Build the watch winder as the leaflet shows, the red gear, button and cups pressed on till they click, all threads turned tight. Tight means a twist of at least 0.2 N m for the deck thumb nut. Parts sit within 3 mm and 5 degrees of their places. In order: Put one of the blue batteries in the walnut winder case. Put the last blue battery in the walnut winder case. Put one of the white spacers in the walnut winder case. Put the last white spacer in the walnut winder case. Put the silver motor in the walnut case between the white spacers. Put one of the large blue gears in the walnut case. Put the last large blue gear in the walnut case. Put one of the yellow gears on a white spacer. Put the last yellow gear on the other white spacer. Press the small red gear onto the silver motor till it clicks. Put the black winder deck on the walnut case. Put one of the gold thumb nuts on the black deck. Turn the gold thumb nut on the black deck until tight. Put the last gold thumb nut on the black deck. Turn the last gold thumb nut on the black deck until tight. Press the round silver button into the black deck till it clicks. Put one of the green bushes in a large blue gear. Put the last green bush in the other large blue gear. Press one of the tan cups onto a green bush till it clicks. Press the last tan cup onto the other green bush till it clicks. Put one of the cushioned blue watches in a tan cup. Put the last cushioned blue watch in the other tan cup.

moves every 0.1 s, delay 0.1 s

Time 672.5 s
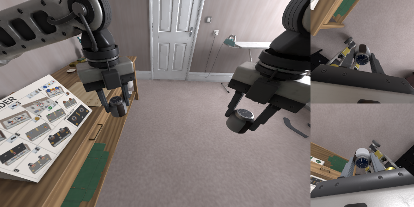C541 R556555297499600500564500424046e618519262 L475555311500600500586500551045e406519300 E510540

B508500514
L501500500 B504500507
hold
R500500499 B504500500
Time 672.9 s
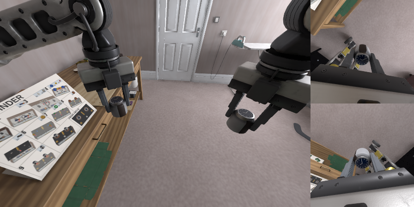C541 R556554296499600500564500424046e618519264 L475555311500600500586500551045e406519300 E510540

B508500500
B513500500
B517500500
L500499500 B522500500
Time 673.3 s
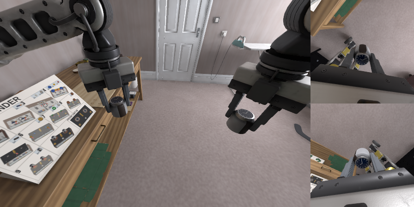C540 R556555296499600500564501424046e618519263 L475555311500600500586500550045e406519300 E510540

B526500500
B530500500
B533500500
B537500500
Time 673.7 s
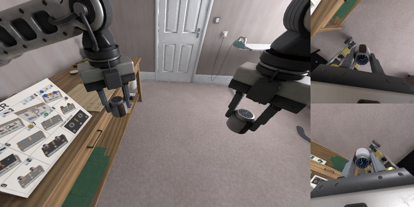C540 R556555296499600500564501424046e617519262 L475555311500600500586500551045e406519299 E510540

B540500500
B544500500
B548500500
B551500500
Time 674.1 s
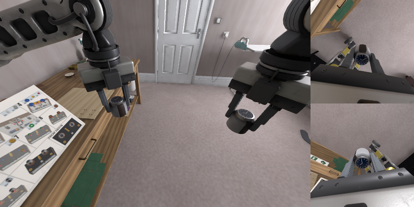C540 R556555296499600500564501424046e617519261 L475555311500600500586500551045e406519298 E510540

B554500500
B557500500
B560500500
B562500500
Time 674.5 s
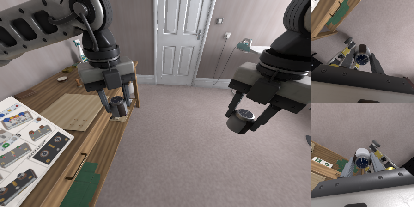C540 R556555296499600500564501424046e617519261 L475555311500600500586500551045e406519298 E510540

B565500499
B567500499
B569500500
B570500500
